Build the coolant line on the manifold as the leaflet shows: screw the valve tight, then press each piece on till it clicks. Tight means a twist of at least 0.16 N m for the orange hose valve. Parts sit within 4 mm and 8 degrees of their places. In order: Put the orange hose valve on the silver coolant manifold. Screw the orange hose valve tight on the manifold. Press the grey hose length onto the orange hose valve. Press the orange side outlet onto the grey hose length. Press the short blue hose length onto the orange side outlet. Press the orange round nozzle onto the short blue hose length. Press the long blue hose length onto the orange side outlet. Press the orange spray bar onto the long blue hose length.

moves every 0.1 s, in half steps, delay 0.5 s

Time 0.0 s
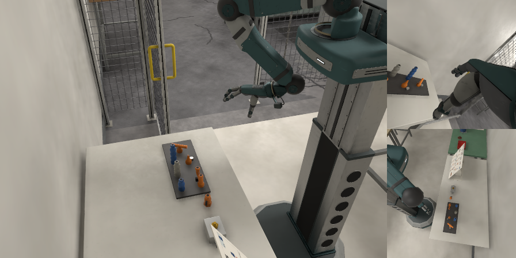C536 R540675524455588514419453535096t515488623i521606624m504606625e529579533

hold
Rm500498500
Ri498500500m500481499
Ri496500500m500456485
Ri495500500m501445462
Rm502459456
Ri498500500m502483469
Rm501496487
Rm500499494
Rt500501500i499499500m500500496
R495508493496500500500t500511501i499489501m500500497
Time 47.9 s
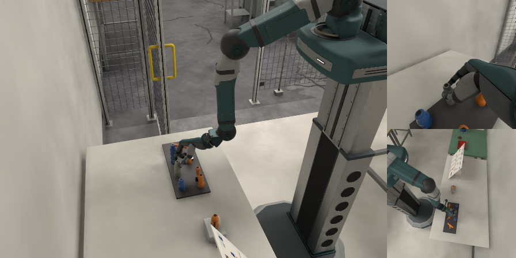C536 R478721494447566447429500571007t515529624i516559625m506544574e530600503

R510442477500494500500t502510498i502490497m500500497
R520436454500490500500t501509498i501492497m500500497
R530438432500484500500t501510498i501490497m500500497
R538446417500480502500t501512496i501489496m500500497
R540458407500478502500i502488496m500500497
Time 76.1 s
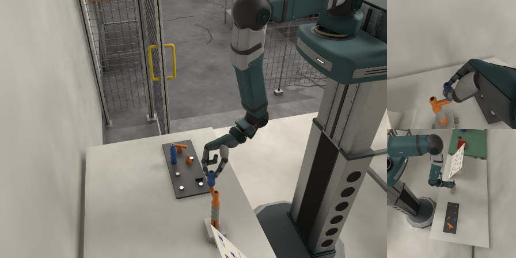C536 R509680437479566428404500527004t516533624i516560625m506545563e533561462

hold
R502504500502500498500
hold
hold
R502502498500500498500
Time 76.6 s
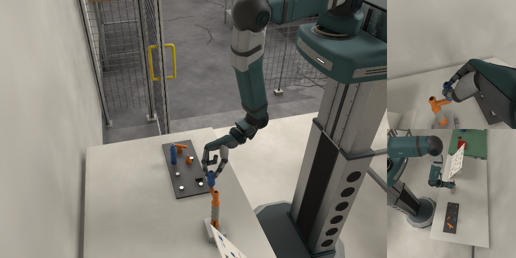C536 R508680438479566428404499528004t516533624i516560625m506545563e533562462

R502500500
R502500500
Rt502511496i502488496
hold
hold
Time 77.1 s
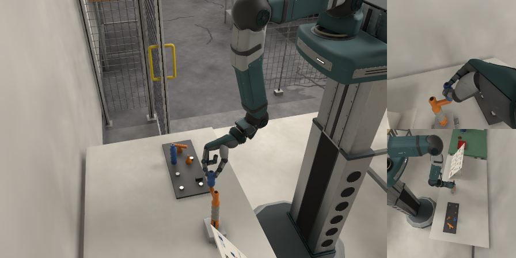C536 R508680437479566428404499527004t516533624i516560625m506545563e533562462

Rt501506498i501494498
Rt500500501i499500500
Rt500498500i500502500
Rt500496500i500504500
hold
Rt500498500
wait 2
R501492508t500495500i500506500m500501503
R506480521500504500500t500494500m500500505
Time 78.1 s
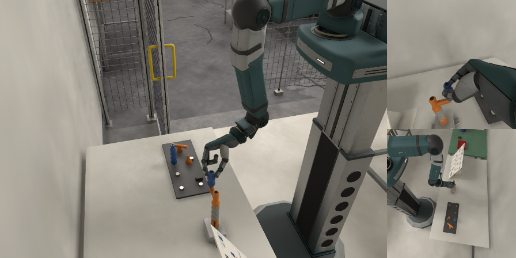C536 R509680437479566428404500527008t516531624i516563625m507545563e533561462

R506482543500508500500m500498508
R504498565502514500500m500498507
R499520580502518498500m500499505
R492542588504520498500m500500503
R488554591504522498500
R488558593504522498500
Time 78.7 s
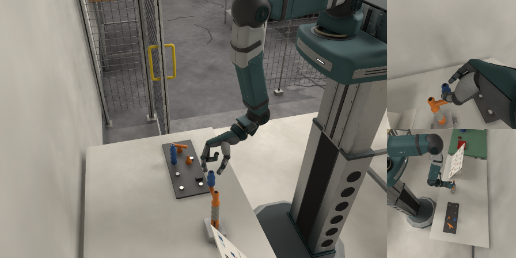C536 R510678440478566428404500529018t516524624i516570625m507545567e533560462

R488556593504522498500
R488556593504524498500
R488556593504524496500
R488558593504524496500
R487558595504524496500
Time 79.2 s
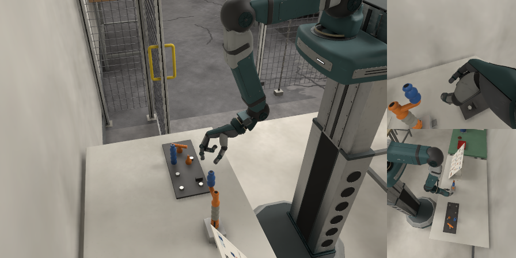C536 R508687462467568435411500545019t515523624i516571625m507543574e527567476

R489556595504524498500
R490556593504524496500
R487556595504522496500
R488554593504522496500
R490550587502520496500
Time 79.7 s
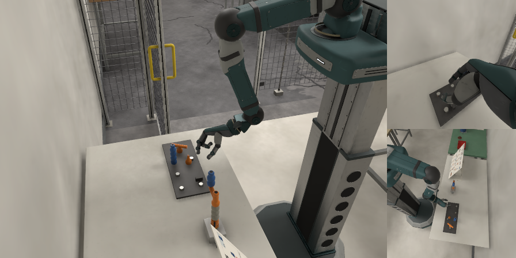C536 R504702486456571445422500563019t516523624i516571625m507543574e524581495

R493542574502516496500
R495530556502512498500
R497518536502508498500
R498508518
hold
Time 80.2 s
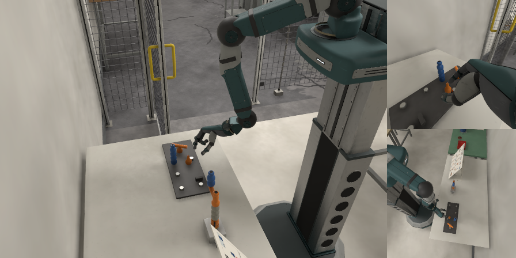C536 R500717510448574457437500577019t516523624i516571625m507543574e528593513

hold
hold
hold
hold
hold
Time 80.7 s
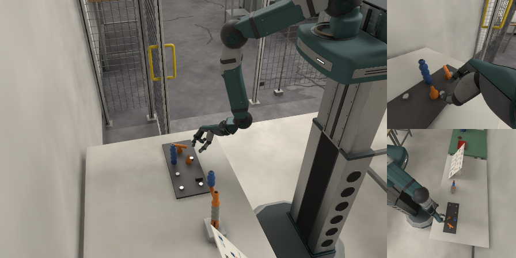C536 R499723520446575462443501582019t516523624i516571625m507543574e532598521

R493506493500498500500
R483514486500496500500
R478520480500494500500
R474522478500492500500
R472522477500492502500
R476522480500494500500t500504500i500496500
R479516484500494500500
R485512487i499496500
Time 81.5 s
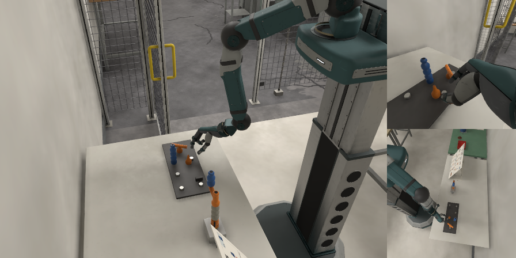C536 R497725518447575461441501581019t516523624i516571625m507543574e532600520

R491506493t499503500i499496500
R496502498i500496500
Rt499503500i500495500
Rt500503500i500495500
Rt500503500i500495500
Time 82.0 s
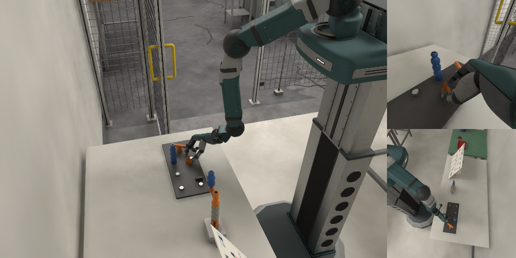C536 R490730513449575458437500577014t516526624i516567625m507543574e533605515

Rt500503500i500495500
Rt500503500i501495500
Rt500503500i501495500
Rt500501500i500497499
Rt501506498i501493497m500500498
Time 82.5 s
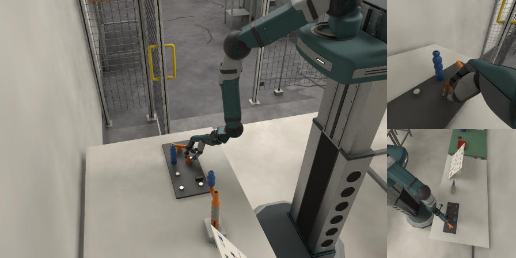C536 R490731512449575458436500577007t515530624i515561625m507543574e534606515

R500502498t501511496i502489495m500500497
Rt501513496i502488495m500500497
R500498500m500500497
R500482500m500500497
R500462498500500500500m500500497
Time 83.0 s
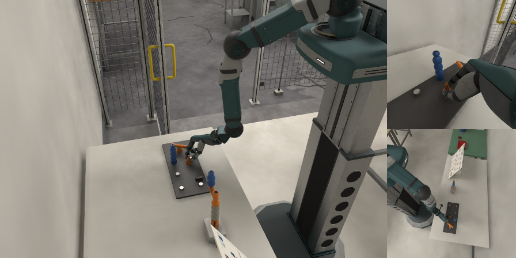C536 R490731512449575458436500577004t515531624i516557626m507543574e534605515

R504444482500496500500i502489496m500500497
R507436463500490500500
R511436441500486500500m500500497
R515436425500482500500
R517438417500480500500m500500497
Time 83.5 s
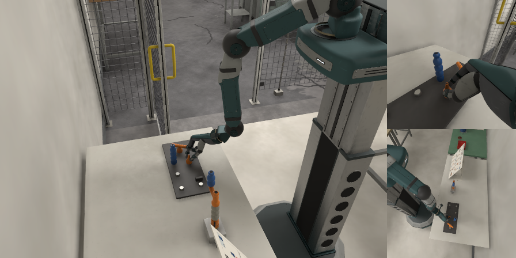C536 R490728512449575458436500577002t515533624i516556625m507543569e533604515

R518440415500478500500
R518440413498478500500
R520438413498478500500m500501499
R520438415498478500500
R518438413498478500500
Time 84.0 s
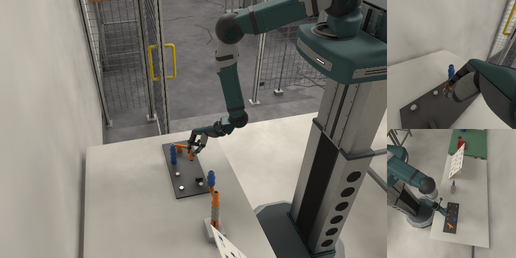C536 R493712499454575453428500569002t515533624i516556625m507544565e526589508

R518440413498478502500
R520440415500478502500
R520438415500478500500
R520438415498478500500
R520438413498478500500
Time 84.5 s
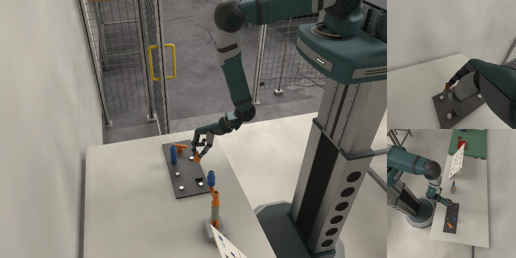C536 R498695478464575445416500554002t515533624i516556625m507545563e524573492

R520440415500478500500
R517446421500480500500
R516454429498482500500
R513472445498488500500t502512496
R510490461500492500500
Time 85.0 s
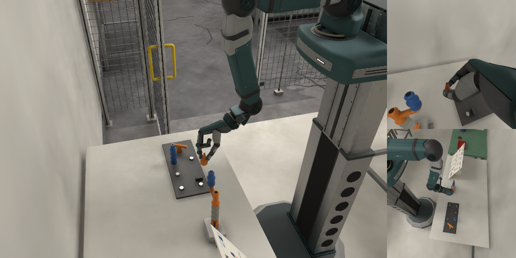C536 R504679456475575439407500537002t515533624i516556625m507545563e527557476

R506500478500494500500
hold
hold
R500500500
hold
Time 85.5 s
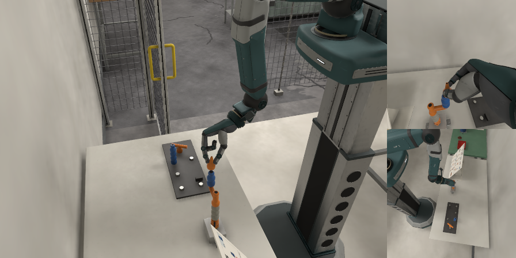C536 R508668439485575436403500523002t515533624i516556625m507545563e535543464

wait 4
R500502500
R498506502
R496508502500502500500
R498508504
R500510502
R500510500
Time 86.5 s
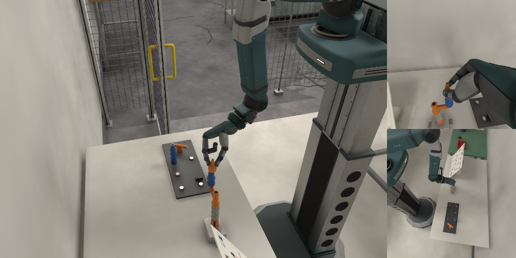C536 R509668437486575435402500521002t515533624i516556625m507545563e536543463

R500510500500500500500
R502512500
R502514500
R502514500
R502516500
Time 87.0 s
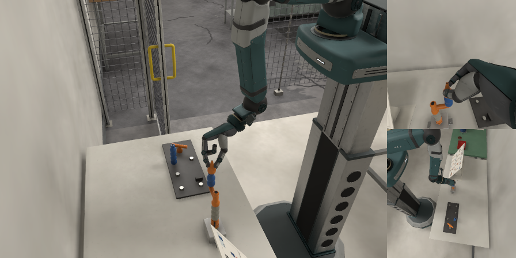C536 R508670437486575435402500521002t515533624i516556625m507545563e535545463

R502518500
R502520500
R502522500
R502526500
R502524500
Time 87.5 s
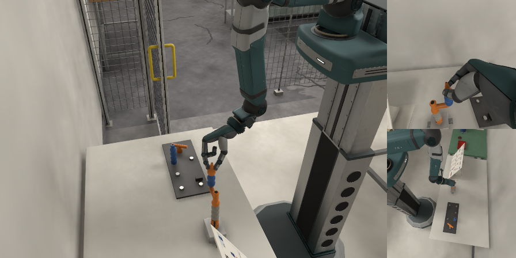C536 R508672437485575435402500522002t516533623i517556625m507545563e535548462

R500500498500500500500
R500498498502500498500
hold
hold
hold
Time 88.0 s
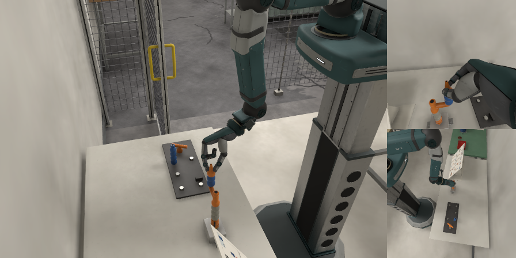C536 R508674437485574435402499522002t518534623i517557625m507545563e534550462

hold
R502502500500500498500
R504500500
R502500500
hold
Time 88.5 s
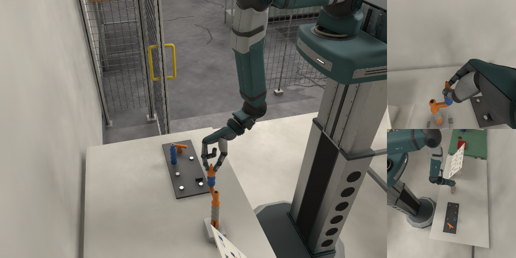C536 R508674437485575435402499521002t517534623i516557625m507545563e534549462

hold
R502500500t500508498i501490497
Rt500503499i500496499
Rt500499500i500501500
Rt500497500i500503500
Rt500496500i500504500
hold
Rt501500500
Rt500501500
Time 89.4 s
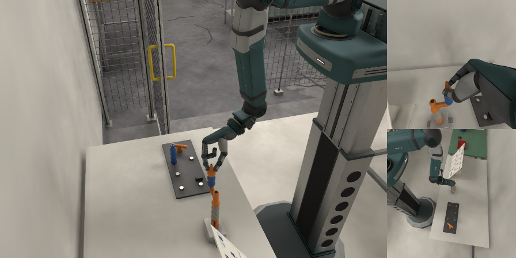C536 R508673437486575435402500522003t517534623i516558626m507545563e535549462

R500496502t500496501i500507500m500498503
R503484512500502500500t499493501i500509500m500499507
R503474528500506500500t498493501m500499507
R499482554500512500500m499500506
R491502576498518500500i499501500m499500505
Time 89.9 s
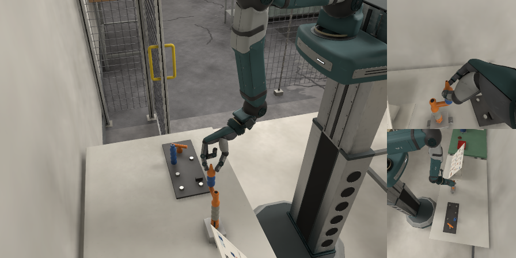C536 R509674437486575435402500521008t517530623i516563626m507545563e535549462

R480524587498524502500t500499500
R476542592498526502500t500499500
R473548594498526500500m500501501
R471548596498528502500
R471548596498528502500
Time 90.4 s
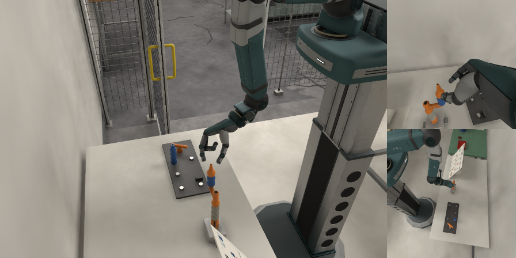C536 R508670445482575436404500528019t515523624i516571626m506543571e533546466

R473548598498526502500
R473548598500526502500
R473548598500526502500
R473548598498526502500
R473548598498526502500
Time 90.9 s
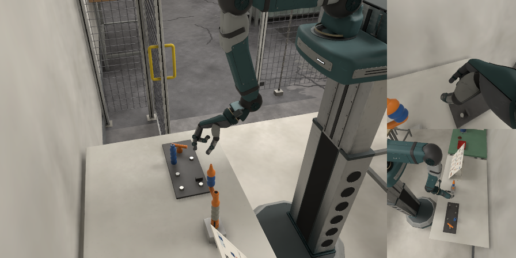C536 R501681469466573440413500550020t515522624i515572626m506543574e525558482

R473548598500524502500
R473548596500524500500
R476544590500522500500
R479540582500520502500
R482530567500516502500
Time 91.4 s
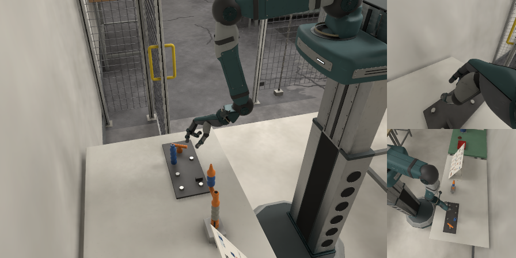C536 R493694494452571449427500569020t515522624i515572626m506544574e523571501

R488520547500510500500
R496510526500506500500
R499504512
hold
hold
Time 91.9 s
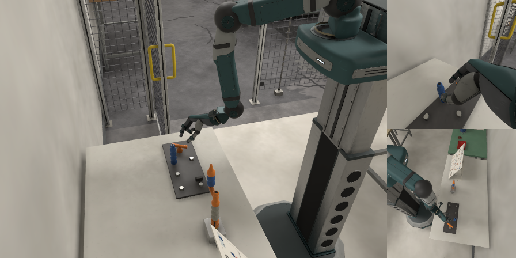C536 R486706517442570458442500581020t515522624i515572626m506544574e526583517

hold
hold
hold
hold
hold
R491506493500498500500
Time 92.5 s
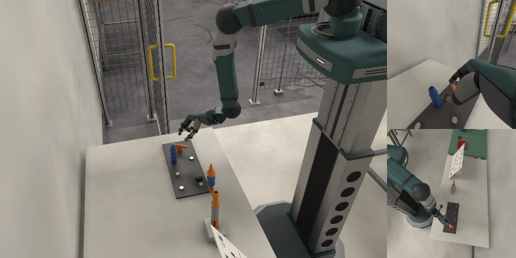C536 R484708522440569460445500583020t515522624i515572626m506544574e527586521

R481512486500496500500
R474518480500494500500
R470520475500492500500
R468520477500492500500
R472520479500494500500t500505500i500493500
R478516482500494500500
R483510486t500505500i500493500
R491506493t500505500i501493500
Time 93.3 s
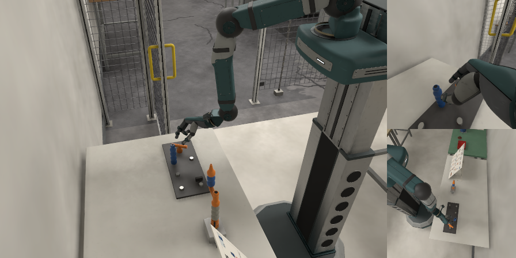C536 R480711518441569458442500582020t515522624i515572626m506544574e527588519

Rt500504500i501493500
Rt500504500i501493500
Rt500502500i500496500
Rt500505499i500494498
Rt500510497i501489496m500500497
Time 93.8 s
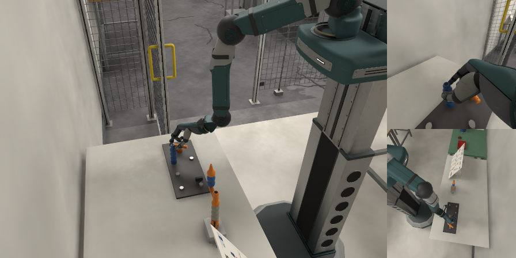C536 R474715513443570456439500579012t515527625i515565626m506544574e528592515

Rt501514495i502486494
Rm500500497
Rt501513496i502489496m500500497
Rt501509498i501493498m500500497
R498496498t501507499i501494499m500500497
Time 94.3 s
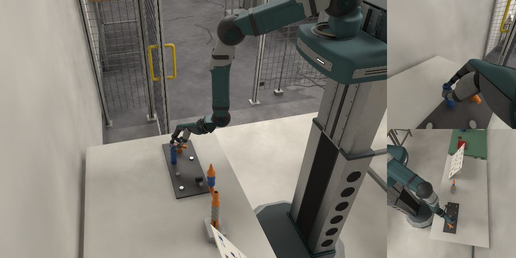C536 R474715513443570456439500579006t515530625i516559626m506544574e528593515

R498480498m500500497
R496460496500498500500i501493498m500500497
R482448478500494500500m500500497
R464444455500490500500t501508498i501492498
R448450433500486500500i501493498
R441456420500482500500
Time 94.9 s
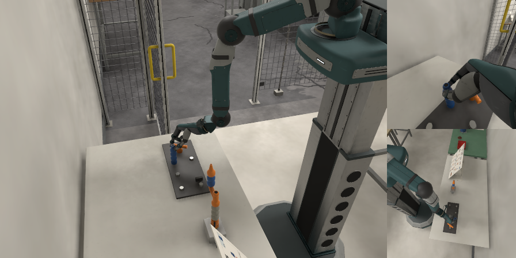C536 R474715513443570456438500579005t515531624i516558626m506544569e528593514

R450458411500482500500
R466456405500480500500
R485454398500480500500
R499454396500480500500
R513456397500480500500
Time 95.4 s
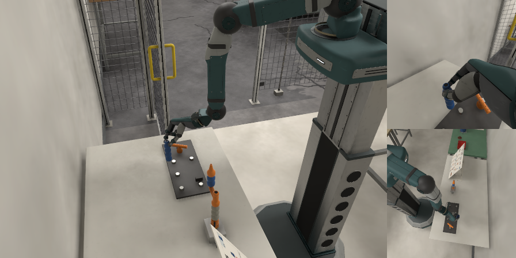C536 R467702505446570452433500575005t515531625i516558626m506544565e524580509

R523458398500480500500t501510497i501491497m500500499
R529458398498480500500t501511497i502490496
R533458399498480500500t501512497i502489496m500501498
R539458401500480500500t501513496i502487495
R547458404500480500500t501514496i502486495
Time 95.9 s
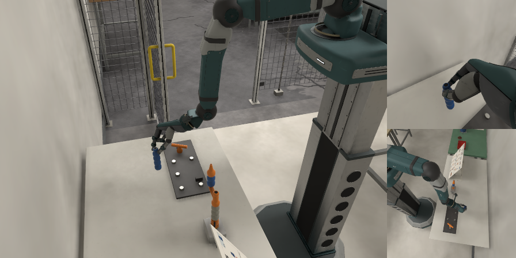C536 R460691480456570444421500562005t515531625i516558626m506544565e523570495

R554458409500480500500t501513496i502488496
R562458413500480500500t501514496i502486495
R571458422498480500500
R580460433498482500500
R589462448500482500500
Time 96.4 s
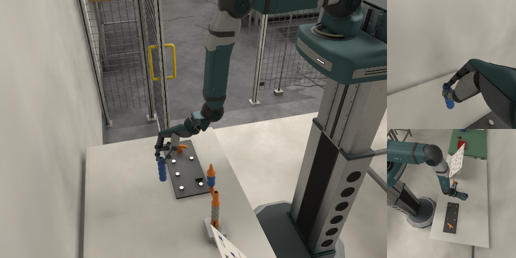C536 R468679454467570437411500547005t515531624i516558626m506545563e526558480

R594466460500484500500
R595472468498484500500
R589478474498486500500
R568490480500488498500
R545502486500492498500
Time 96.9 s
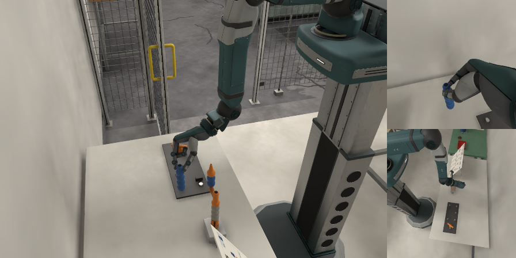C536 R486668433478570432405500530005t515531624i516558626m506545563e533546466

R523506490t502512496i502488496
R509504495t501508498i501492498
Rt501507498i501494498
Ri501493498m500499501
hold
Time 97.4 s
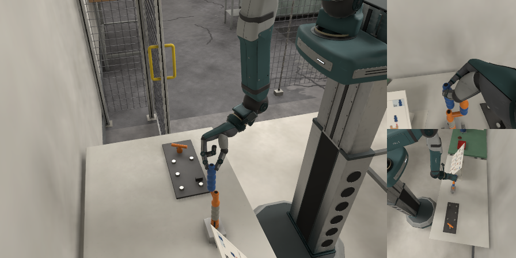C536 R509662426487570430402500518005t515531624i516558626m506545563e540539458

Rm500499502
hold
hold
hold
hold
R498502502
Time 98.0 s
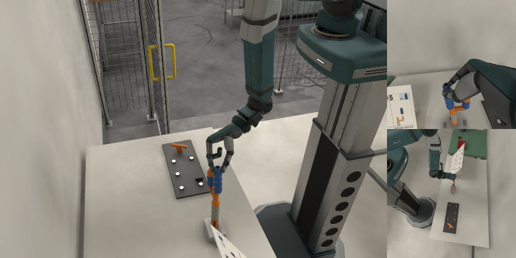C536 R512662425489570429401500516005t515531624i516559626m506544564e541540456

R496506504
R496508504
R496508504500502502500
R496510504
R500510502
R502510500500500500500
R504510500
R504512500
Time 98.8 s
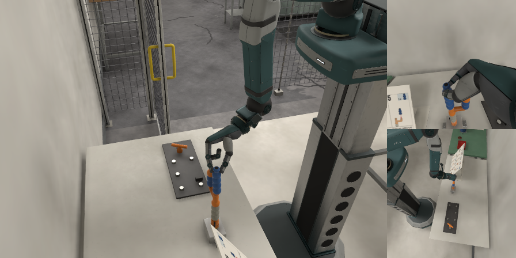C536 R511664425488570429401500516005t515531624i516559626m506544565e540541457

R504512502
R502512500
R500512500t500507498i501492497
R500516500t499508498i501491497m500500499
R500520500t499508498i501493498m500501500
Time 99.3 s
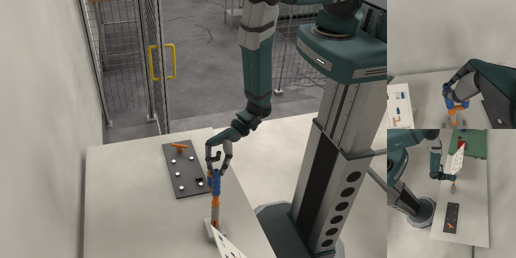C536 R511666426488569429401500516005t515531624i516559626m506544565e539544456

R502524500t499507498i501492498m500500501
R502526502m500500502
R498500500502500498500
R498498498m500500502
hold
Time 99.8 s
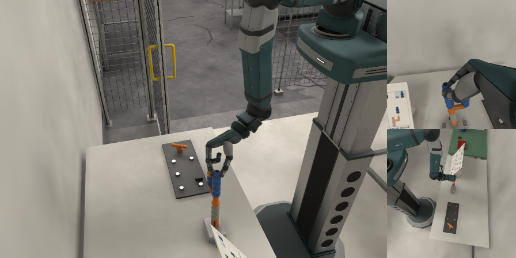C536 R511668426487569428401499516005t517531624i516558626m506544565e539547456

hold
hold
hold
R502500500
hold
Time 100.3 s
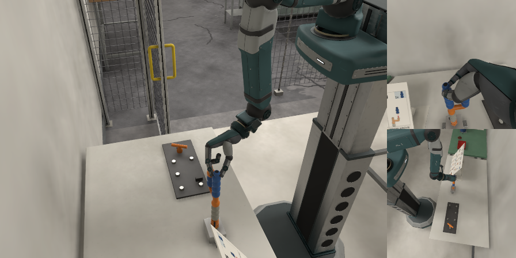C536 R511668426488569429401499516006t517530624i516558626m506544567e539546456

R500500500t501508499
hold
hold
hold
Rt501506498i501494498
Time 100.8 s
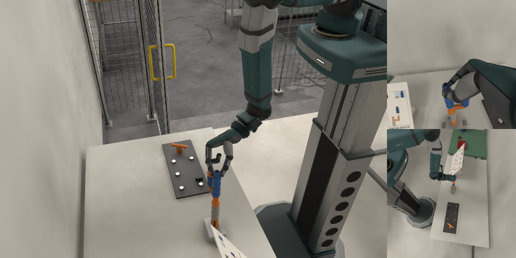C536 R511668426488569429401499516005t516531624i516558626m506544568e539546456

Rt500502499i500498499
R500500500t500499500i500501500
Rt500497500i500503500
Rt500495500i499505500
Rt500494500i499508499m500500502
Rt499498500i499506499m500499504
Rt499501500i500503500
R500498502t499497500i500506500m500499503
R501492508t500485500i500516500m500500502
R505484516500502498500m500500502
R506474527500504498500
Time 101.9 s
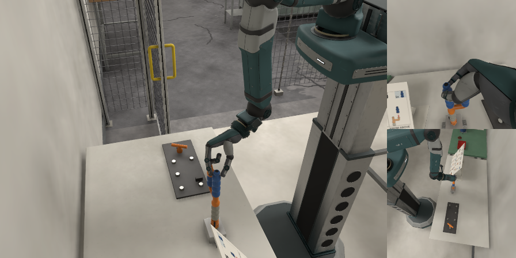C536 R511668426488569429401499516013t516526625i515564626m506544568e539546456

R505470531500506500500m500500501
R506476527
R504484518500504500500
R501490508
hold
